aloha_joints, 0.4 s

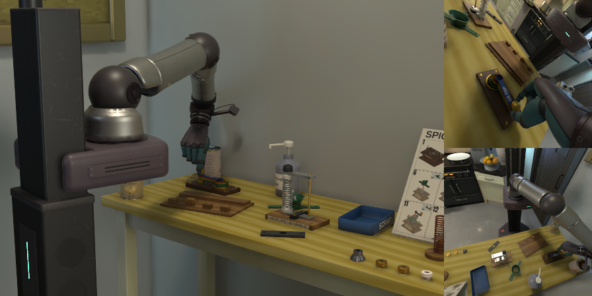R joints -20 78 39 49 144 -100 11, 500 284 827, 1 0 -100, -77 -64 0, 10, tips 13 29 124, 15 63 125, 7 45 63, -10 43 56, -22 42 51. Torso joints 701. Base. Camera -663 -1308 1281, 60 77 -19, 79 -62 0
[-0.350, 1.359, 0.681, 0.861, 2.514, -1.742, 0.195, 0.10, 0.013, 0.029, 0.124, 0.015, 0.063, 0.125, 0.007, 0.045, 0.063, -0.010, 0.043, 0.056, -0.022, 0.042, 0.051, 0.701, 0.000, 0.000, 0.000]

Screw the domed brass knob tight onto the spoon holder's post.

[-0.349, 1.359, 0.681, 0.862, 2.514, -1.742, 0.195, 0.25, 0.014, 0.019, 0.124, 0.015, 0.074, 0.125, 0.007, 0.044, 0.069, -0.010, 0.039, 0.060, -0.021, 0.039, 0.054, 0.701, 0.000, 0.000, 0.000]
